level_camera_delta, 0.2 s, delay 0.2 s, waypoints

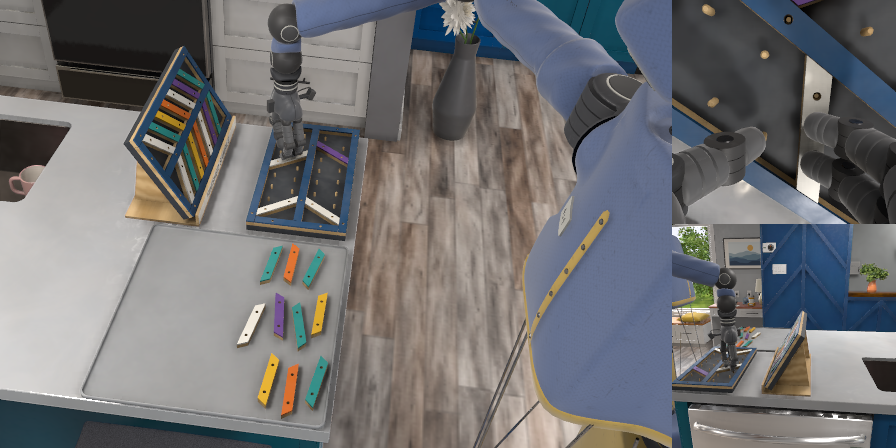R -60 1174 1577, 1 100 -1, 47 -1 -88, 26, tips 0 -25 177, 15 23 178, -15 24 178. Base. Camera 2149, 4 67 74, 100 -6 0

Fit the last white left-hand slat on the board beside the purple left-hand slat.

R496480443500499500501t500500500i500500499m500501500 B500500500
